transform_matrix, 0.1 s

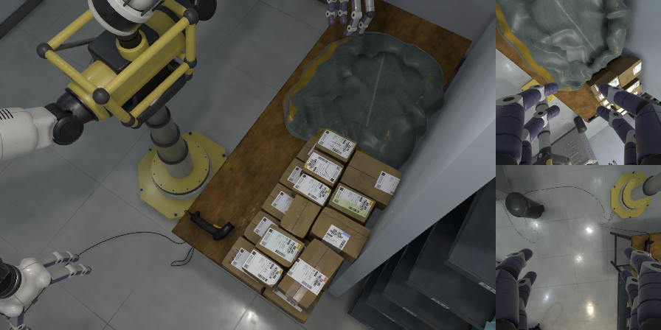R 447 -753 433, 0 0 -100, 0 100 0, 202, tips 29 -117 235, 29 116 235, -29 116 235, -29 -116 235. L 529 668 397, 21 -44 -87, 84 -37 39, 90, tips 29 58 235, 29 -57 235, -29 -57 235, -29 57 235. Camera 1047 -453 1753, -29 28 -92, 76 65 -4
right matrix: -1.000 0.001 0.003 0.447 0.001 1.000 0.004 -0.753 -0.003 0.004 -1.000 0.433; gripper: 0.202; thumb: 0.029 -0.117 0.235; index: 0.029 0.116 0.235; middle: -0.029 0.116 0.235; ring: -0.029 -0.116 0.235
left matrix: 0.492 0.844 0.213 0.529 0.821 -0.368 -0.437 0.668 -0.290 0.389 -0.874 0.397; gripper: 0.090; thumb: 0.029 0.058 0.235; index: 0.029 -0.057 0.235; middle: -0.029 -0.057 0.235; ring: -0.029 0.057 0.235

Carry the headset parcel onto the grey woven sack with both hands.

right matrix: -1.000 0.001 0.000 0.447 0.001 1.000 0.000 -0.754 0.000 0.000 -1.000 0.433
left matrix: 0.413 0.880 0.235 0.548 0.834 -0.261 -0.486 0.684 -0.366 0.396 -0.842 0.373; index: 0.029 -0.058 0.235; middle: -0.029 -0.058 0.235; ring: -0.029 0.058 0.235
